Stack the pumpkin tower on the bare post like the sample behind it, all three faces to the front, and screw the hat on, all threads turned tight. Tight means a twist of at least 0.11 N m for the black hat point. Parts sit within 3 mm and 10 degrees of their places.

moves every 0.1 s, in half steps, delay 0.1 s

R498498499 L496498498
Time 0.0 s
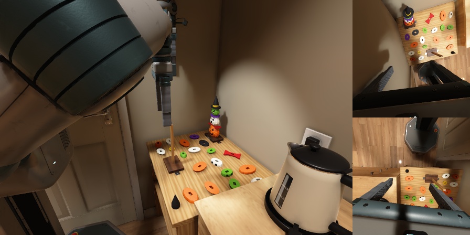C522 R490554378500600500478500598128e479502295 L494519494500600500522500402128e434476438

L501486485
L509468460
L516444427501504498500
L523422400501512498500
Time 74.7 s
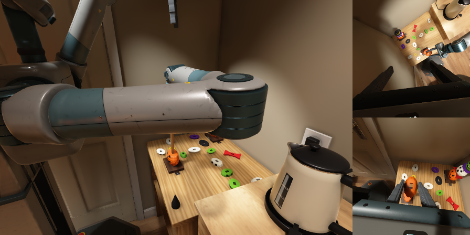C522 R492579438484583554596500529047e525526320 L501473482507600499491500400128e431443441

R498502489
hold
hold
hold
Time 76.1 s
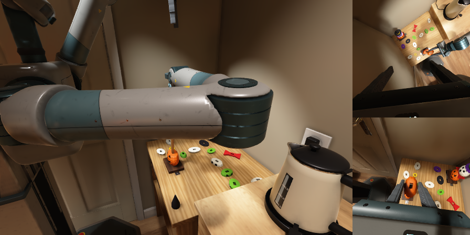C522 R492580435482583553594500533047e524527317 L501473482507600499491500400128e431443441

R497526500
R497524500
R497524500
R497530500
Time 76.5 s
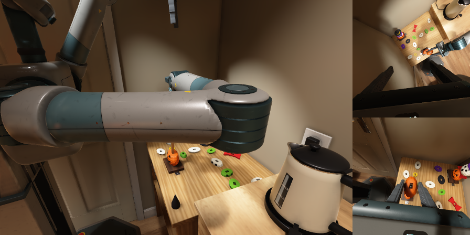C522 R492584435482583553594500533047e524530317 L501473482507600499491500400128e431443441

R497540500
R497568500
R498588503e499552502
R497606500e496562502
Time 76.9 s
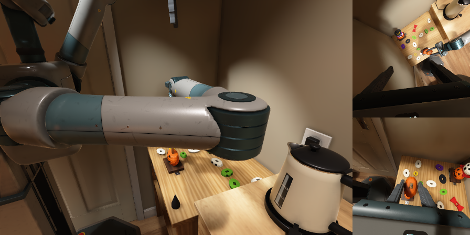C522 R492590435482583553594500533047e524534317 L501473482507600499491500400128e431443441

R497622500e494572501
R497628500
R498622499
R498604499
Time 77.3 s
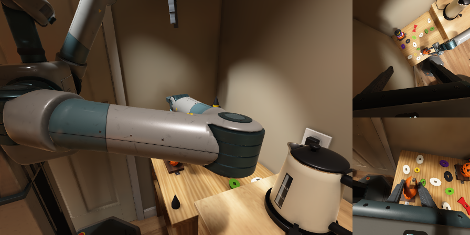C522 R492608435482583553594500533047e524544317 L501473482507600499491500400128e431443441

R498586499
R497560500
R498540499
R497522500
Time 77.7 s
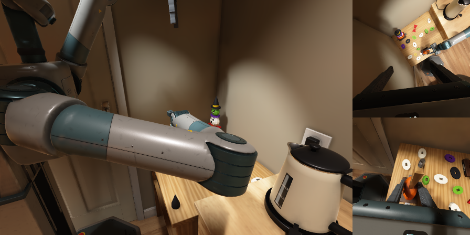C522 R492623435482583553594500533047e522554317 L501473482507600499491500400128e431443441

R497510500500500500510
hold
hold
hold
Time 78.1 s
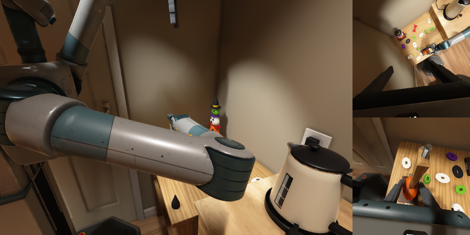C522 R492626435482583553594500533057e522556317 L501473482507600499491500400128e431443441

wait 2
R516484482
R539472462e500466457
R577464448
R607470448498504499500
R635484464496514499500
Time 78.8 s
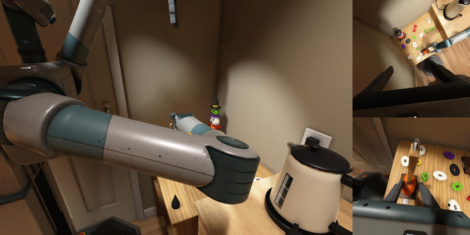C522 R497623431482583553594500533057e522552312 L501473483507600499491500400128e431443441

R649502485491526498540
R652516507487538498540e508488529
R651524526485548496530e513488555
R649526542484556495500e515494579
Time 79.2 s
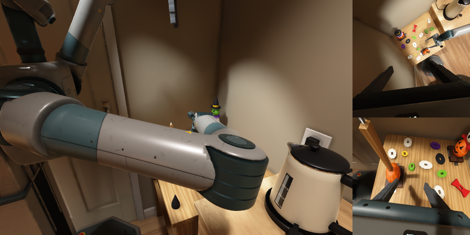C522 R519622427488585551597501523097e522549309 L501473482507600500491500400128e431443441

R646526553482560497500e514500598
R643526563483560500500e512502620
R640524573483560500500
R635528580484560501500
